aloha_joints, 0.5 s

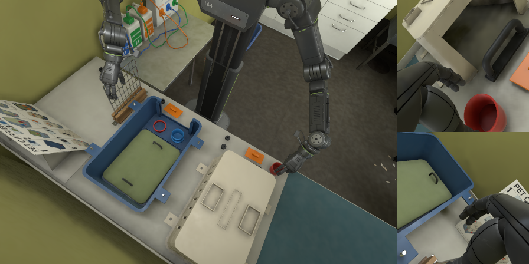R joints 37 55 -53 111 41 -60 36, 512 -221 250, -2 1 -100, 97 26 -2, 67, tips 13 -1 104, 20 79 105, 6 79 105, -8 34 55, -18 33 50. L joints -19 43 19 71 83 -48 -62, 340 536 77, 0 0 -100, -97 26 0, 74, tips 13 4 104, 20 -82 105, 5 -82 106, -9 -34 56, -18 -33 50. Torso joints 924. Base. Camera 818 240 903, -44 -13 -89, -50 85 12
[-0.338, 0.742, 0.336, 1.230, 1.453, -0.833, -1.084, 0.91, 0.013, 0.004, 0.104, 0.020, -0.082, 0.105, 0.005, -0.082, 0.106, -0.009, -0.034, 0.056, -0.018, -0.033, 0.050, 0.645, 0.966, -0.924, 1.929, 0.719, -1.040, 0.634, 0.83, 0.013, -0.001, 0.104, 0.020, 0.079, 0.105, 0.006, 0.079, 0.105, -0.008, 0.034, 0.055, -0.018, 0.033, 0.050, 0.924, 0.000, 0.000, 0.000]

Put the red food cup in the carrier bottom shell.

[-0.225, 0.686, 0.290, 1.048, 1.477, -0.812, -1.244, 0.92, 0.013, 0.004, 0.104, 0.020, -0.082, 0.106, 0.005, -0.082, 0.105, -0.009, -0.034, 0.056, -0.018, -0.033, 0.050, 0.644, 0.966, -0.924, 1.931, 0.719, -1.040, 0.635, 0.83, 0.013, -0.001, 0.104, 0.020, 0.078, 0.106, 0.006, 0.079, 0.105, -0.008, 0.034, 0.055, -0.017, 0.033, 0.049, 0.924, 0.000, 0.000, 0.000]
